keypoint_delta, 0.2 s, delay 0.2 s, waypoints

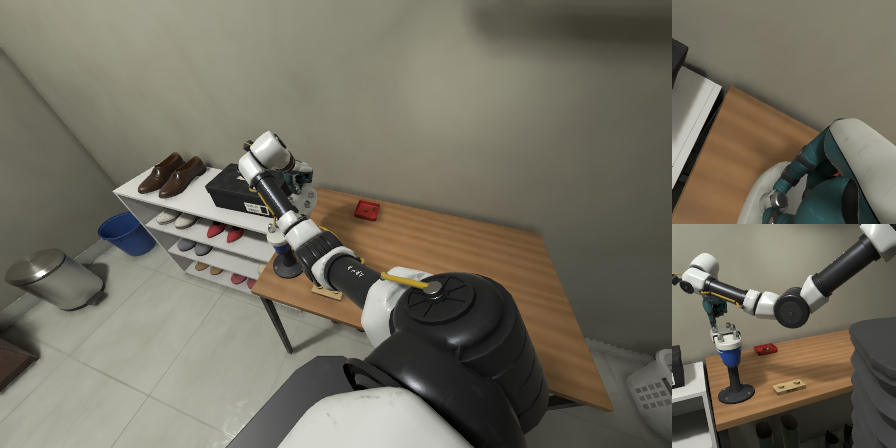R -128 477 633, -1 100 0, 50 1 87, 4, tips 15 33 124, 16 60 126, 7 44 67, -10 40 59, -21 40 54. Base. Head -47 45. Camera 687, 1 72 70, 100 -1 0

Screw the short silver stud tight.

R499500499499499511508499491t500499500i500501500m500500501r500500500l500500500 B500500501 E500500
